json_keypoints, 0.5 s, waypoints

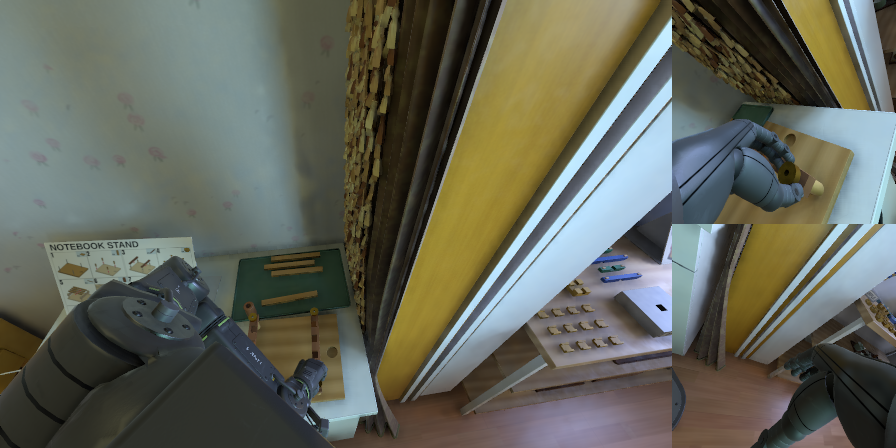R 222 -260 735, -9 -3 -100, 95 29 -10, 81, tips 13 -10 103, 18 89 104, 3 90 105, -11 90 102, -24 88 86. L 248 199 842, 1 -1 -100, -97 -24 -1, 21, tips 13 -22 105, 20 -56 105, 6 -56 105, -8 -34 55, -18 -33 50. Base. Head 35 45. Camera 117 47 1597, 58 41 -70, 58 -81 0
{"right": {"points": [233.3, -256.6, 854.3, 174.4, -275.0, 739.7, 270.1, -245.4, 730.0], "thumb": [12.5, -10.4, 103.3], "index": [17.7, 89.0, 104.3], "middle": [3.3, 89.6, 105.3], "ring": [-10.5, 89.9, 102.2], "little": [-23.6, 87.9, 85.7]}, "left": {"points": [246.1, 199.9, 961.6, 227.6, 193.7, 841.4, 267.7, 203.8, 841.8], "thumb": [12.8, -22.0, 104.6], "index": [20.4, -56.1, 105.3], "middle": [5.6, -55.9, 105.2], "ring": [-8.5, -34.0, 55.5], "little": [-17.9, -33.0, 49.9]}, "base": [0.0, 0.0, 0.000], "head": [0.619, 0.779]}

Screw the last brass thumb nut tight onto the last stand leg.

{"right": {"points": [233.5, -256.7, 854.2, 174.5, -275.1, 739.7, 270.2, -245.5, 729.9]}, "left": {"points": [248.0, 199.2, 961.2, 236.8, 199.5, 841.2, 259.2, 199.4, 841.2], "thumb": [13.9, -40.6, 98.9], "index": [18.4, -47.0, 103.5], "middle": [5.1, -47.1, 102.2], "ring": [-8.5, -34.0, 53.4], "little": [-17.9, -33.0, 47.9]}, "head": [0.617, 0.779]}
